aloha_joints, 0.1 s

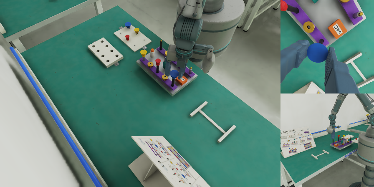R joints -28 31 122 0 27 -8, 429 215 969, 0 0 -100, -59 81 0, 38. Torso joints 281. Base. Camera 872 547 1652, -31 -45 -84, -79 61 -3
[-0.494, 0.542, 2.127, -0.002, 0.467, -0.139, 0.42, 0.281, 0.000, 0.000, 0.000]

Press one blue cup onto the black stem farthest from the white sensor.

[-0.494, 0.550, 2.130, -0.002, 0.455, -0.139, 0.31, 0.281, 0.000, 0.000, 0.000]
